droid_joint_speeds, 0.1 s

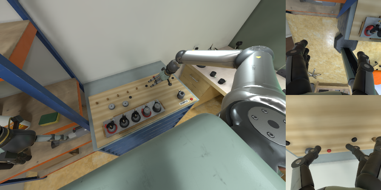R joints 87 69 -109 95 -47 -9 23, 585 -424 942, 38 7 -92, -3 100 6, 66, tips 0 -43 145, 23 102 129, 0 41 147, -23 101 130. L joints 138 68 -129 142 -81 15 -111, 347 312 1106, 0 0 -100, 0 -100 0, 126, tips 0 76 145, 23 -74 147, 0 -74 147, -23 -74 147. Torso joints 834. Base. Camera 119 -32 1551, 52 -25 -81, -43 -90 0

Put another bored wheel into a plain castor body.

[-0.15, -0.25, 0.06, -1.00, 0.24, 0.60, -0.49, 0.47, 0.000, 0.000, 0.000, 0.000, 0.000, 0.000, 0.000, 0.000, 0.000, 0.000, 0.000, 0.000, 0.00, 0.00, 0.00, 0.00, 0.00, 0.00, 0.00, 0.00, 0.000, 0.000, 0.000, 0.000, 0.000, 0.000, 0.000, 0.000, 0.000, 0.000, 0.000, 0.000, 0.000, 0.000, 0.000, 0.00]
